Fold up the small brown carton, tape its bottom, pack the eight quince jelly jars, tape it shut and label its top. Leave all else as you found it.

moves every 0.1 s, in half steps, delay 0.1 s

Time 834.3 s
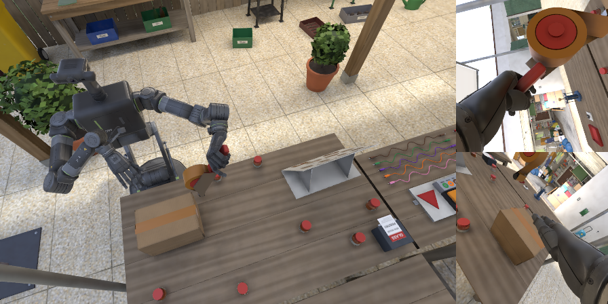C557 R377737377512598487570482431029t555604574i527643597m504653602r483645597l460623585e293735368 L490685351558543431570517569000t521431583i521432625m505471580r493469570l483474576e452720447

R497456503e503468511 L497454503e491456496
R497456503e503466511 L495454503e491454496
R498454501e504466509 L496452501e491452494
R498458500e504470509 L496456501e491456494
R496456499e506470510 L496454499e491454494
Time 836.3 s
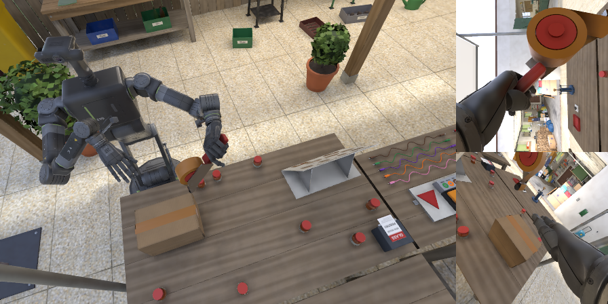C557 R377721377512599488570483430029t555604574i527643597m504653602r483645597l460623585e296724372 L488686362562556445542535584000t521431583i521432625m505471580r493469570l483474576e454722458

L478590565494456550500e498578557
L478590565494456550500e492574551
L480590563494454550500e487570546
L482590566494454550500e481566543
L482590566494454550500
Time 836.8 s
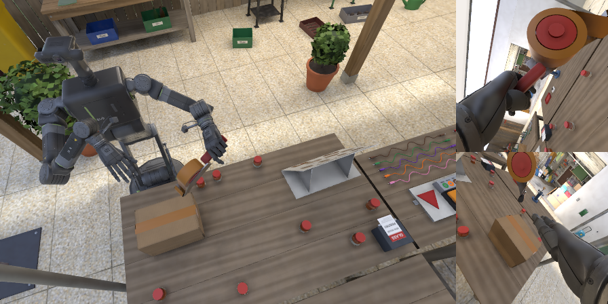C557 R377721377512599488570483430029t555604574i527643597m504653602r483645597l460623585e295724372 L483710379553577464493547588000t521431583i521432625m505471580r493469570l483474576e452740471

L482590566494454550500
L482590564494454548500
L484592566492454548500
L484594566492454550500
L484592566492454550500
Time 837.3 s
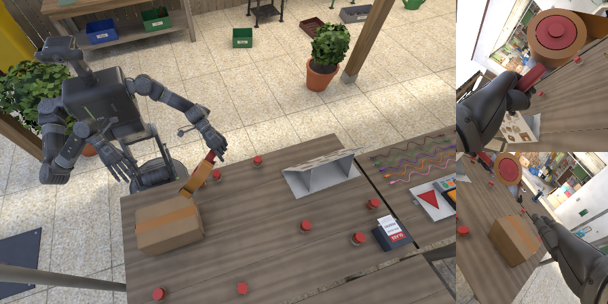C557 R377721377512599488570483430029t555604574i527643597m504653602r483645597l460623585e295724372 L479735395531592475444539573000t521431583i521432625m505471580r493469570l483474576e444755480

L484592566494454548500
L484592566494454548500
L485594568492454548500
L485594568492456548500
L485596568492456548500
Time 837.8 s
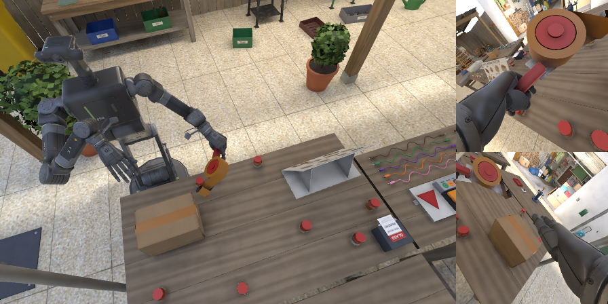C557 R377721377512599488570483430029t555604574i527643597m504653602r483645597l460623585e295724372 L475759412503597477411513543000t521431583i521432625m505471580r493469570l483474576e431769487

L483596568492454548500
L483596568493454546500
L483594568493456544500
L483598570493456544500
L483592568492458541500
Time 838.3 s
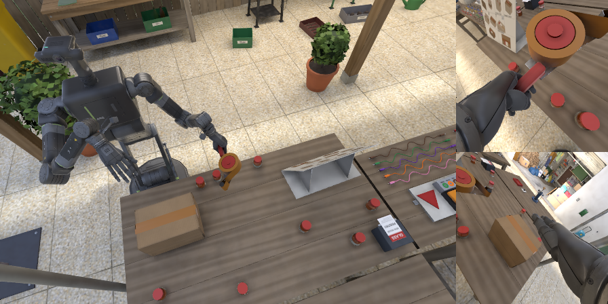C557 R377721377512599488570483430029t555604574i527643597m504653602r483645597l460623585e295724372 L471784429475591468403476506000t521430583i521432625m505471580r493469570l483474576e414779492

L485582560493462537500
L488566551495468530500
L491548537495476521500
L494530525497484514500
L497512514
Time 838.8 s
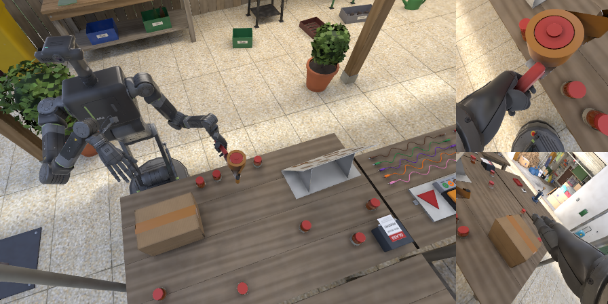C557 R377721377512599488570483430029t555604574i527643597m504653602r483645597l460623585e295724372 L468800439462582457414452484000t521430583i521431625m505471580r493469570l483474576e404783493

hold
hold
L498494500498500493500
hold
L498496500498500493500
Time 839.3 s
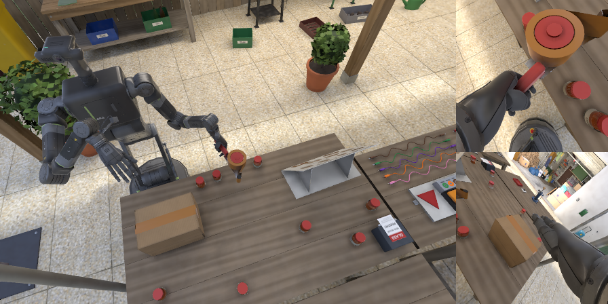C557 R377721377512599488570483430029t555604574i527643597m504653602r483645597l460623585e295724372 L468800440463582456414452483000t521430583i521431625m505471580r493469570l483474576e403783494

hold
hold
L498494501497500495500
hold
L498498501
L498506500
